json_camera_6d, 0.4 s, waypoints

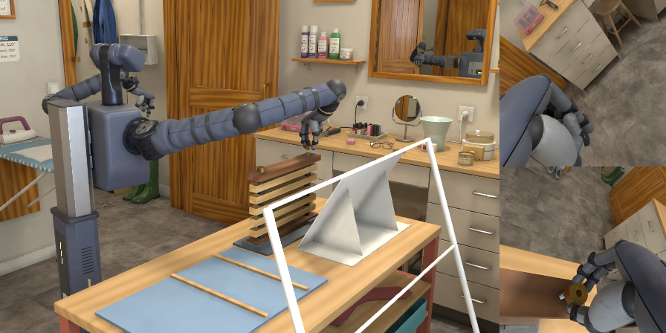R 206 -73 1834, 0 97 26, -47 -23 85, 20, tips 15 30 124, 24 65 125, 6 63 125, -10 43 56, -22 41 51. L -461 -233 2436, 2 96 28, -78 19 -59, 0, tips 21 -44 80, 17 -47 124, 6 -44 74, -10 -40 66, -22 -39 60. Base. Camera 687, 0 -97 -26
{"right": {"position": [0.206, -0.073, 1.834], "rotation": [-0.881, 0.127, -0.456, -0.474, -0.229, 0.850], "gripper": 0.020, "thumb": [0.015, 0.030, 0.124], "index": [0.024, 0.065, 0.125], "middle": [0.006, 0.063, 0.125], "ring": [-0.010, 0.043, 0.056], "little": [-0.022, 0.041, 0.051]}, "left": {"position": [-0.461, -0.233, 2.436], "rotation": [0.622, 0.203, -0.756, -0.783, 0.190, -0.593], "gripper": 0.000, "thumb": [0.021, -0.044, 0.080], "index": [0.017, -0.047, 0.124], "middle": [0.006, -0.044, 0.074], "ring": [-0.010, -0.040, 0.066], "little": [-0.022, -0.039, 0.060]}, "base": [0.000, 0.000, 0.000]}

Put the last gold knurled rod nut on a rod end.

{"right": {"position": [0.200, -0.065, 1.832], "rotation": [-0.881, 0.127, -0.456, -0.473, -0.231, 0.850], "gripper": 0.005, "thumb": [0.017, 0.048, 0.118], "index": [0.022, 0.055, 0.122], "middle": [0.006, 0.055, 0.122], "ring": [-0.010, 0.042, 0.056], "little": [-0.021, 0.041, 0.051]}, "left": {"position": [-0.461, -0.233, 2.435], "rotation": [0.622, 0.203, -0.756, -0.783, 0.191, -0.593], "gripper": 0.000, "thumb": [0.021, -0.044, 0.080], "index": [0.017, -0.049, 0.125], "middle": [0.006, -0.043, 0.075], "ring": [-0.010, -0.040, 0.066], "little": [-0.022, -0.039, 0.060]}, "base": [0.000, 0.000, 0.000]}
